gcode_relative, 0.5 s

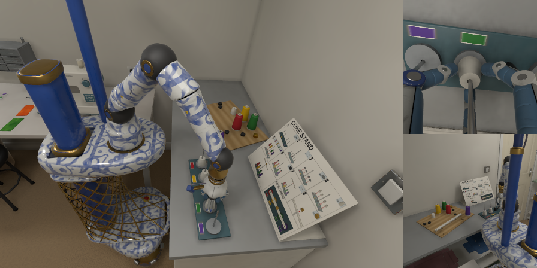R 417 -279 907, 0 1 -100, 34 94 1, 38, tips 0 -28 146, 23 13 146, -23 13 146. Base. Camera 274 -671 1603, 13 74 -66, 99 -10 9

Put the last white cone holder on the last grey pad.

G91 G1 X-10.9 Y5.1 Z16.6 A0.7 B-0.4 C0.0 S45.5
